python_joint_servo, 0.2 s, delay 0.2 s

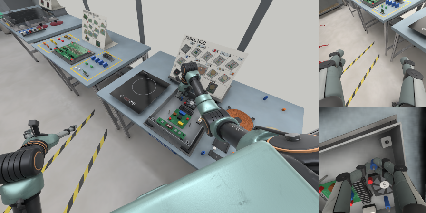R joints 36 18 65 16 -99 67, 599 -383 902, 5 1 -100, 26 -96 1, 5, tips 0 -12 145, 12 10 146, -12 10 146. L joints -6 15 139 0 -80 91, 509 294 1067, 80 13 -59, -2 -97 -24, 126, tips 0 75 145, 12 -74 147, -12 -74 147. Torso joints 782. Base. Head -22 52. Camera 123 -28 1537, 57 -23 -79, -37 -93 0
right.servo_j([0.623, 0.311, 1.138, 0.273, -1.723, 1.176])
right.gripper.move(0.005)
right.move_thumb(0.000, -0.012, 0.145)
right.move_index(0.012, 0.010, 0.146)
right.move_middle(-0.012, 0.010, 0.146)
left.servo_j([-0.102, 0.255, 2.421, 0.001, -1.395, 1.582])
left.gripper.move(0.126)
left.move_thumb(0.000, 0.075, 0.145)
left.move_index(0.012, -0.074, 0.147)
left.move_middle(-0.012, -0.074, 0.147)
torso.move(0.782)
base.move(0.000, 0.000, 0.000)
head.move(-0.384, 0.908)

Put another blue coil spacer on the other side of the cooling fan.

right.servo_j([0.624, 0.311, 1.136, 0.272, -1.722, 1.176])
right.gripper.move(0.013)
right.move_thumb(0.000, -0.017, 0.145)
right.move_index(0.012, 0.014, 0.147)
right.move_middle(-0.012, 0.015, 0.147)
